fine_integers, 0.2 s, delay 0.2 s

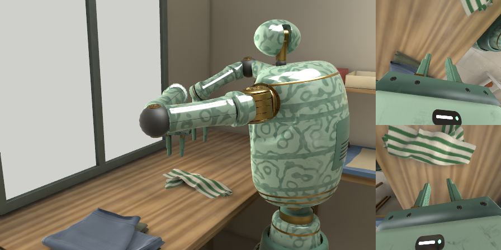R 483 -107 188, 0 0 -100, 99 14 0, 41. L 393 218 227, 0 0 -100, -96 -27 0, 36. Base. Camera -390 1366 685, 52 -82 -25, -84 -53 -1
48304,-10696,18753,-20564,-23673,1,4072,39251,21765,22710,24997,-19026,-73,3621,0,0,0

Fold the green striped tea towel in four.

51772,-9762,19052,-17575,-26064,14,4072,36893,17002,21958,27330,-15398,5,3620,-4,-2,0
